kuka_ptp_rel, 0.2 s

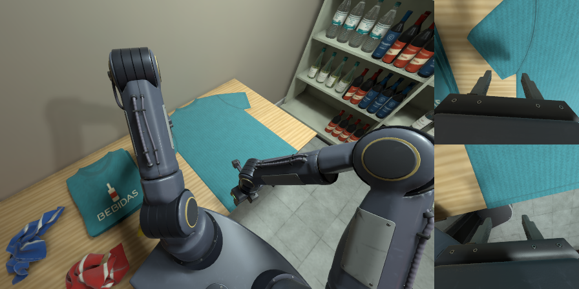R joints -36 58 17 112 -49 38 27, 285 88 900, 0 0 -100, 91 -40 0, 60. L joints 31 35 -30 94 8 39 6, 324 559 903, 0 -1 -100, 92 -40 0, 60. Torso joints 594. Base. Head 34 54. Camera 33 43 1598, 48 33 -82, 57 -82 0

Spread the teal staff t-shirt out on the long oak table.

R: PTP_REL {A1 -1.47, A2 5.46, A3 -0.06, A4 -3.18, A5 -2.86, A6 -0.69, A7 0.03}
R: GRIP(56.4)
L: PTP_REL {A1 5.69, A2 3.91, A3 1.69, A4 -3.34, A5 3.16, A6 -1.32, A7 -1.74}
L: GRIP(57.0)
